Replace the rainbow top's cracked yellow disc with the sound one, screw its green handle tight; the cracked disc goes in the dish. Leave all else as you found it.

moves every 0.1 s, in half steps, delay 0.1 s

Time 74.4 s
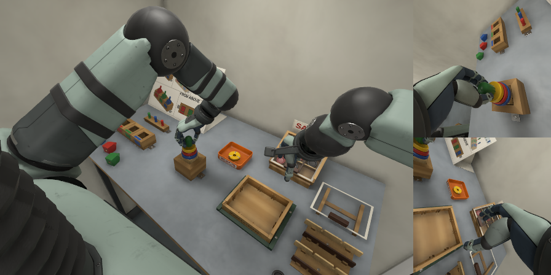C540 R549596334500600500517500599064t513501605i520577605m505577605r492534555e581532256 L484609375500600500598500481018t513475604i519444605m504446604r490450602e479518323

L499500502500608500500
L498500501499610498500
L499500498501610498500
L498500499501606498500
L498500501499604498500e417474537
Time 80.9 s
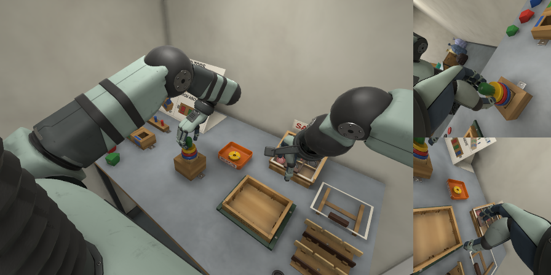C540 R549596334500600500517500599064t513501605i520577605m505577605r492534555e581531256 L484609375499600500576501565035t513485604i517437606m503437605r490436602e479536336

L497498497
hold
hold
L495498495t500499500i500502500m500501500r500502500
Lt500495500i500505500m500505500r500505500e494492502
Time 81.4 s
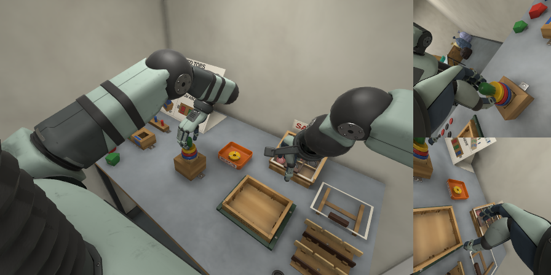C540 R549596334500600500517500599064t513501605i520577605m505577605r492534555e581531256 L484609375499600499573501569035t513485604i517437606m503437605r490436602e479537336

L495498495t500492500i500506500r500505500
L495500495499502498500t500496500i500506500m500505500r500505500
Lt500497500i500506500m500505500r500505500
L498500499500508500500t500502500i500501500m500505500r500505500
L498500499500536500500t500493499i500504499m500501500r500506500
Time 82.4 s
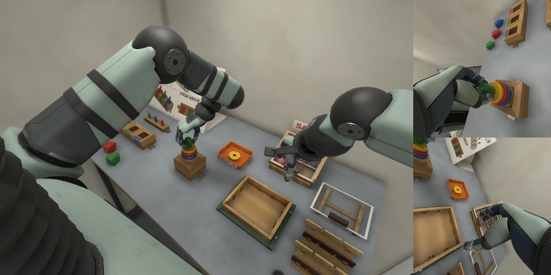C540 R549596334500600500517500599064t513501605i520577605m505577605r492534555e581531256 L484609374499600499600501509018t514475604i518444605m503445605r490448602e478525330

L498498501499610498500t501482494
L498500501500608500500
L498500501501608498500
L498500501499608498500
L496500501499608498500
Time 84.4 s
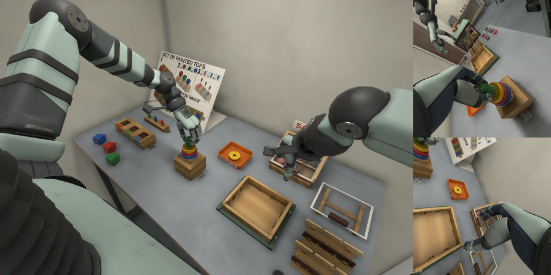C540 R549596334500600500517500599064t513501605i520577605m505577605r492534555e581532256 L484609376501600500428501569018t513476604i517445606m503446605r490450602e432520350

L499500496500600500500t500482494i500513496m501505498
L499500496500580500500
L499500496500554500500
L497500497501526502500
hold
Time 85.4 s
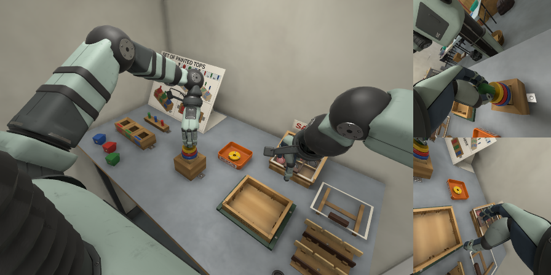C540 R549595334500600500517500599064t513501605i520577605m505577605r492534555e581531256 L484609375500600499505501600018t512476604i518445606m503445605r490450602e449530353

Lt501488496i499509497m500504498
L499500496500498500500t500497500i500502500m500501500
L499500496500496500500t500501500i500499500m500499500
L498498499502492499500r500499500
L498498499502468499500t500500499i500499500m500499500r500498500
L499498498500438500500t500501500i500499500m500499500
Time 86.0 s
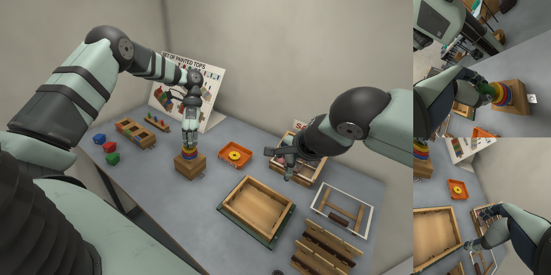C540 R549596334500600500517500599064t513501605i520577605m505577605r492534555e581532256 L484609375500600499502501600022t512478605i518443606m503444605r490450602e448530353

L497498497500414500500t500503500i500496500m500496500r500496500
L497498497500398500500t501507500i500492499m500493500r500490500
L499498496500392500500i499494499r500488500e431456483
L499496498500392500500t501504500i499497500r500491500
L499496498501392502500t500501500m500499500
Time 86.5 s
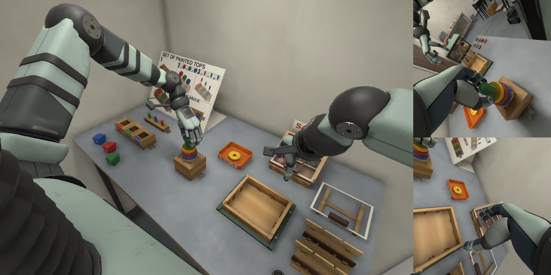C540 R549595334500600500517500599064t513501605i520577605m505577605r492534555e581531256 L484609375501600499428501569034t512484604i518437605m503438605r490440602e433520350

L499498498502392501500i500501500
L499498498502392499500
L499498498502392499500
L500498500501392502500
L502498499501392502500e555466465
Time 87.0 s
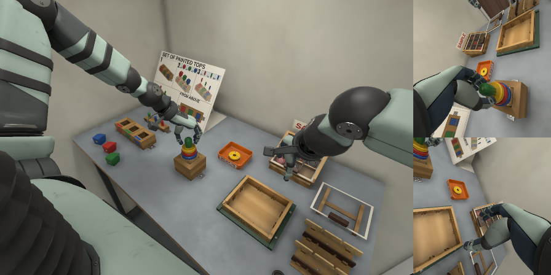C540 R549596334500600500517500599064t513501605i520577605m505577605r492534555e581532256 L483609375500600500404500473035t513485604i518437605m503437605r490436602e423508341

L501498498502398499500e556480477
L501498498502406499500e557494489
L499498498501408502500e587498483
L502498499501406502500
L503500497501402502500
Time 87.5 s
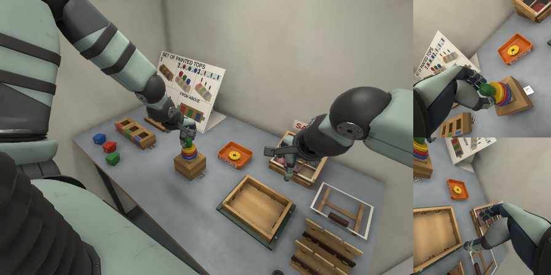C540 R549596334500600500517500599064t513501605i520577605m505577605r492534555e581531256 L483609375500600500465500406035t513485604i518437605m503437605r490436602e439503334

L503500497501396502500
L501500498501392502500
L501500498500390500500
L501500498502390499500
L499500498501392502500
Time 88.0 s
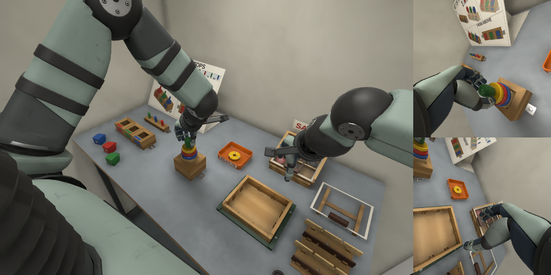C540 R549596334500600500517500599064t513501605i520577605m505577605r492534555e581531256 L484608375499600500560500420035t513485604i518437605m503437605r490436602e465509328

L498500499501392502500
L498500499501390502500
L499500496500392500500e545578515
L501500496500392500500e537570507
L499498498500392500500
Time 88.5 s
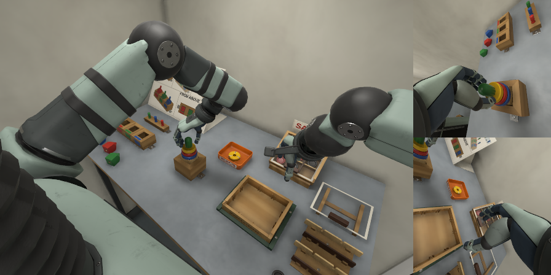C540 R549596334500600500517500599064t513501605i520577605m505577605r492534555e581532256 L484609375499600500599501512035t513485604i518437605m503437605r490436602e477527333

L498498499500394500500e495552535
L498500499499392498500e462526551
L496500499499392498500e436510563
L494500500500402500500e425504561
L495498497498428501500e434502547
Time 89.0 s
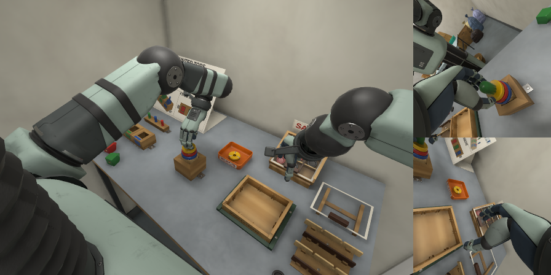C540 R549596334500600500517500599064t513501605i520577605m505577605r492534555e581531256 L485609375500600500541500591035t513485604i518437605m503437605r490436602e472537343

L497498497500456500500
L499498496500480500500e479504514
hold
hold
hold
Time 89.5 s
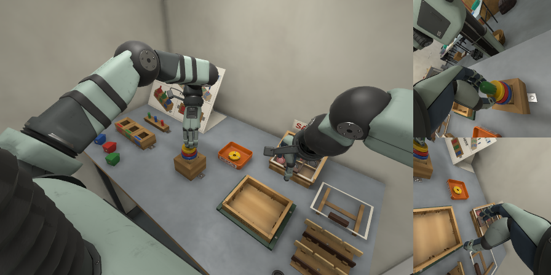C540 R549596334500600500517500599064t513501605i520577605m505577605r492534555e581531256 L485608375500600499503501600035t513485604i518437605m503437605r490436602e461536350

L496500493t500498500i500502500m500503500r500503500
L494500491t500494500i500506500m500505500r500506500
Lt500491500i500509500m500505500e492496502
L497498497500502500500t500496500i500505500m500505500r500506500
L499498496500504500500t500497500i500505500m500505500r500506500
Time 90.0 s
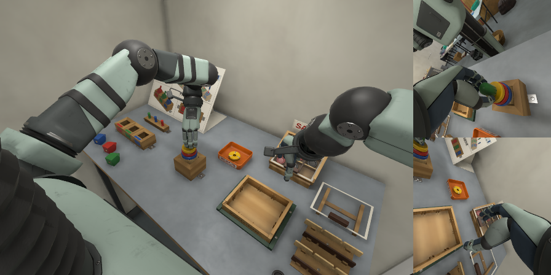C540 R549596334500600500517500599064t513501605i520577605m505577605r492534555e581531256 L484608375500600499504501600026t513480604i518442605m503441605r490441602e460536351

L499500496502510499500i500502500m500501500r500506500
L499500496501546498500t501489497i500507498m500501499
L499498496499586498500t502481494i499510496m500503498
L498498494500604500500t502480493i499512496m500504498
L500498494500608500500t501481494i499514496m500505499r500501500
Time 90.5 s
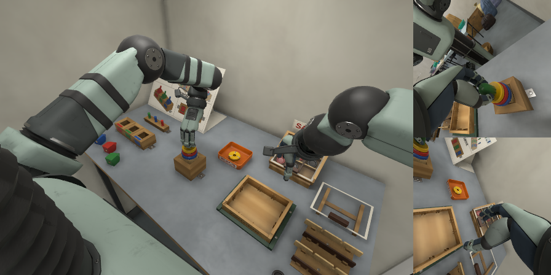C540 R549596334500600500517500599064t513501605i520577605m505577605r492534555e581531256 L484609375501600499539501592019t513476604i518444605m503445604r490448602e467532345

L499498496500610500500
L495498497499610498500r500501500
L496498499499608498500i500515495
L498498499501608498500t500486496i500513496m501503499e506458451
L498500499501608498500t501484494i499515495m501503498e481454476
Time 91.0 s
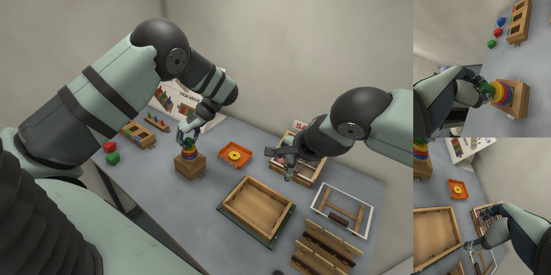C540 R549596334500600500517500599064t513501605i520577605m505577605r492534555e581531256 L484609374499600499599501513018t513475604i518443606m503446605r490449602e480522326

L496500499499608498500t501482494e462452496
L496498501500608500500
L497498503501608498500e459454484
L498498501499608498500
L498498499499608498500
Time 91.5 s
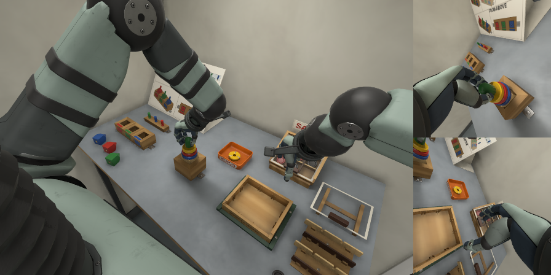C540 R549596334500600500517500599064t513501605i520577605m505577605r492534555e581532256 L483609375499600500562501421018t513476604i517444605m504446604r490449602e471508320

L498498501501608498500
L498498501501604498500
L496496501499598498500
L497496503499594498500
L499498502499592498500
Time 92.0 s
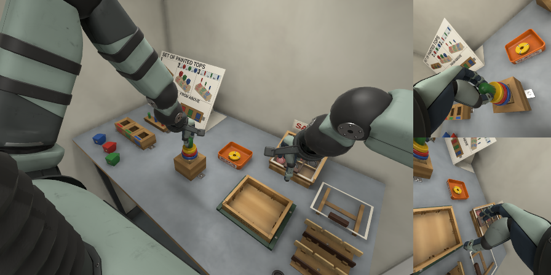C540 R549596334500600500517500599064t513501605i520577605m505577605r492534555e581532256 L483609375499600500467500405018t513476604i517444605m504446604r490449602e450500326

L498498501500594500500
L498498501502598499500
L500498500501604498500
L502498499499608498500
L502498499500610500500
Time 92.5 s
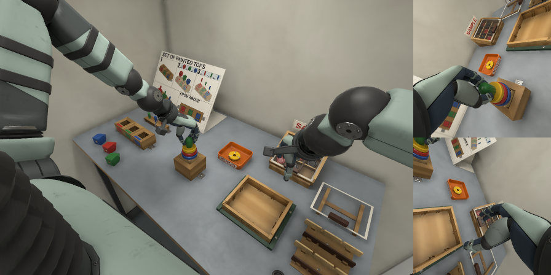C540 R549596334500600500517500599064t513501605i520577605m505577605r492534555e581532256 L483609375500600501405501468018t513476604i517444605m504446604r490449602e426507340

L501498498500610500500
L501498498499610498500
L501498498499610498500
L499500496500610500500t500482494m500503499
L499500496500610500500
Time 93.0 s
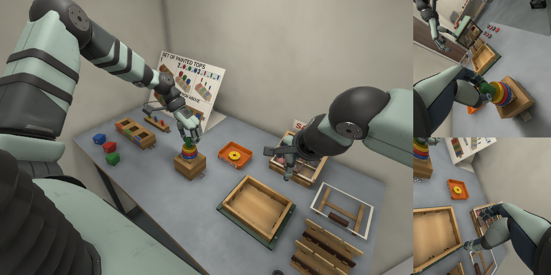C540 R549596334500600500517500599064t513501605i520577605m505577605r492534555e581532256 L484609375501600500425501566018t513476604i517444605m504446604r490449602e433519350

L501500496500608500500
L499500496500608500500
L498500494500608500500
L498500494500608500500e578524481
L497500497500606500500
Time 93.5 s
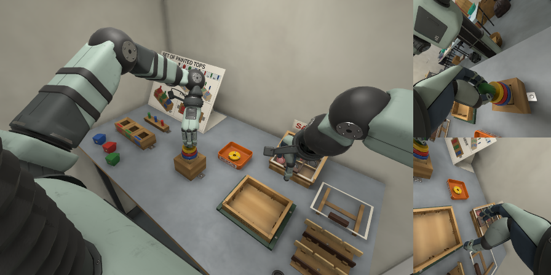C540 R549596334500600500517500599064t513501605i520577605m505577605r492534555e581531256 L484609375501600499520501598018t512475604i517444605m503446604r490449602e451532353

L497498497500590500500
L499498496500550500500t501486496i500513497m500502500
L497498497t500489497i500511497
hold
hold
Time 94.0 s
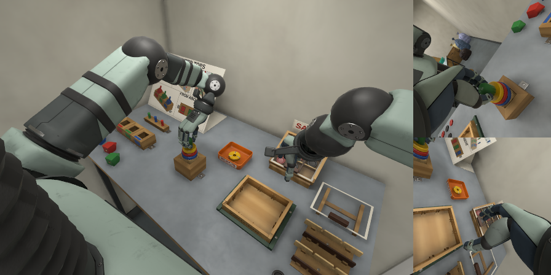C540 R549596334500600500517500599064t513501605i520577605m505577605r492534555e581531256 L484609375500600499574501567019t512476604i518444606m503445605r490449602e466534346

Lt501488497
hold
L499498496
hold
hold
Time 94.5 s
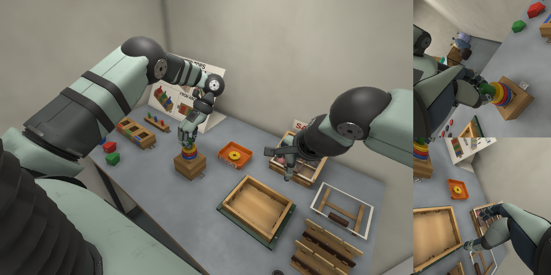C540 R549596334500600500517500599064t513501605i520577605m505577605r492534555e581532256 L484609375500600499574501568019t511476604i518444606m503446605r490449602e466533346

Lt501489497i500510497
Lt501495499i500504499m500501500
L499498498502498499500t500501500i499500500m500499500
L498498499502492499500i500499500r500499500
L497498497500464500500t500501500i500499500m500499500
L497500497500432500500i500499500m500499500r500498500
L496500499500410500500t500502500i500498500m500498500r500497500
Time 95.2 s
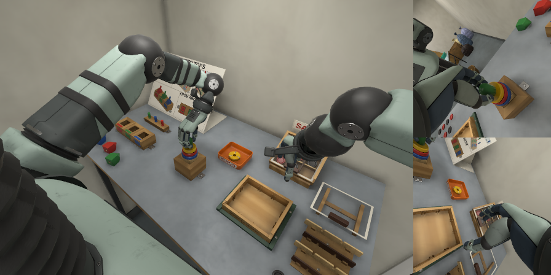C540 R549596334500600500517500599064t513501605i520577605m505577605r492534555e581532256 L484609375500600499565500576022t511478604i518442606m503444605r490449602e463533348

L498498499500398500500t500506500i500495500m500494500r500493500
L499496498500392500500t501506500m500493500r500490500
L499496496500392500500r500491500
L499498496500392500500
L499498498500392500500
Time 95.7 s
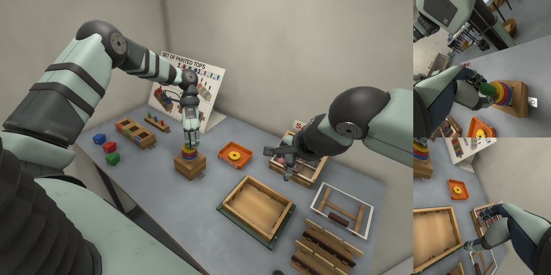C540 R549596334500600500517500599064t513501605i520577605m505577605r492534555e581532256 L484609375501600499475501597034t512484604i518437606m503438605r490439602e443527353

L498496499500392500500
L498496499500392500500
L499498498502392499500
L499498498502392501500e462460467
L499498498501392502500
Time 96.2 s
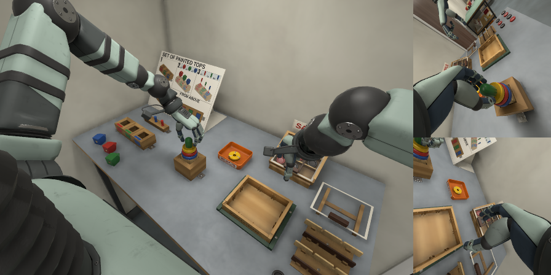C540 R549596334500600500517500599064t513501605i520577605m505577605r492534555e581532256 L484609375501600500404501527035t512484604i518437606m503437605r490436602e427513346

L499498498500392500500
L499498498502394501500
L499498498502396501500e561468465
L501498498502402499500e557486481
L501498498500406500500e565498489
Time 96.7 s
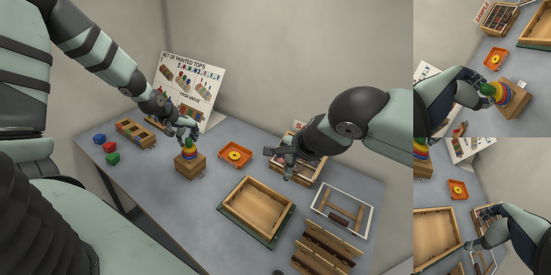C540 R549596334500600500517500599064t513501605i520577605m505577605r492534555e581532256 L483609375500600500427500432035t512484604i518437606m503437605r490436602e431503336

L500498500500406500500
L502500499501404502500
L503500497501400502500
L503500495501394502500
L501500498501390502500
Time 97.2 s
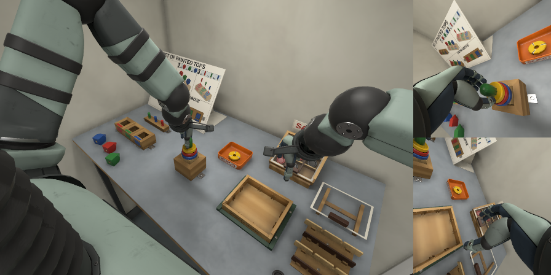C540 R549596334500600500517500599064t513501605i520577605m505577605r492534555e581531257 L483608375499600500509500400035t512484604i518437606m503437605r490436602e455503328

L501500498501390502500
L499500498500390500500
L499500498500390500500
L499500498501392502500
L499500496501392502500
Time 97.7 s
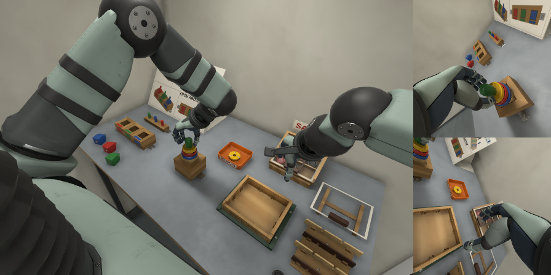C540 R549596334500600500517500599064t513501605i520577605m505577605r492534555e581531257 L484608375499600500591501458035t512484604i518437606m503437605r490436602e472516329

L499500496500392500500
L499500498500392500500e530570513
L499500498500392500500
L498496499500394500500e484540540
L496500499499402498500e459518550
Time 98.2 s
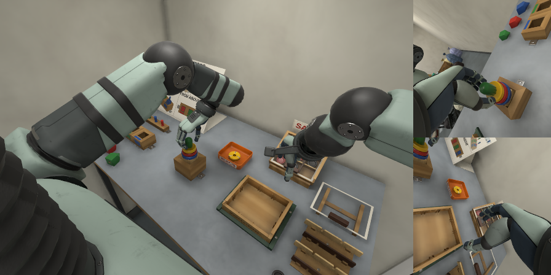C540 R549596334500600500517500599064t513501605i520577605m505577605r492534555e581532256 L485608375499600500582501558035t512484604i518437606m503437605r490436602e480534335

L494500500498422501500e452506546
L496498499500448500500
L497498497499476498500
hold
L499498496500500500500
